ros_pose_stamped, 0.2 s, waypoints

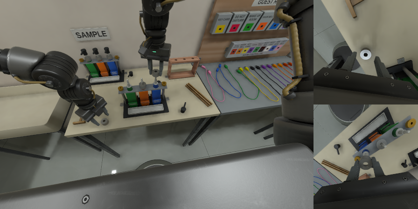R 520 -67 1011, -1 0 -100, 37 93 0, 34. L 412 226 846, 0 0 -100, 80 -60 0, 53. Base. Camera 123 -11 1315, 58 -9 -81, -15 -99 0
right_pose: {position: {x: 0.5203, y: -0.0666, z: 1.0113}, orientation: {x: -0.190, y: -0.982, z: -0.001, w: 0.003}}
right_gripper: {position: 0.0344}
left_pose: {position: {x: 0.4121, y: 0.2259, z: 0.8462}, orientation: {x: -0.894, y: -0.448, z: 0.001, w: 0.002}}
left_gripper: {position: 0.0533}
base: {forward: 0.0000, left: 0.0000, turn_left: 0.000}

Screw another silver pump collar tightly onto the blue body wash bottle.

right_pose: {position: {x: 0.5201, y: -0.0661, z: 1.0117}, orientation: {x: -0.191, y: -0.982, z: -0.001, w: 0.003}}
right_gripper: {position: 0.0309}
left_pose: {position: {x: 0.4118, y: 0.2264, z: 0.8466}, orientation: {x: -0.894, y: -0.448, z: 0.001, w: 0.001}}
base: {forward: -0.0002, left: 0.0000, turn_left: 0.000}
